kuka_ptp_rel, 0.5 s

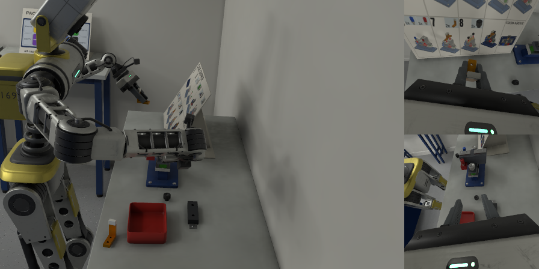R joints 93 63 -101 91 142 -73 93, 426 -206 199, -18 74 -64, 97 23 0, 45. L joints -40 29 56 135 -105 73 -24, 298 412 146, 70 -18 -69, -25 -97 -1, 19. Torso joints 470. Base. Camera 391 -1369 821, 8 90 -42, 100 -5 8

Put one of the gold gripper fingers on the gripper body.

L: PTP_REL {A1 13.94, A2 21.32, A3 -14.51, A4 2.34, A5 -10.39, A6 1.35, A7 31.18}
L: GRIP(0.0)
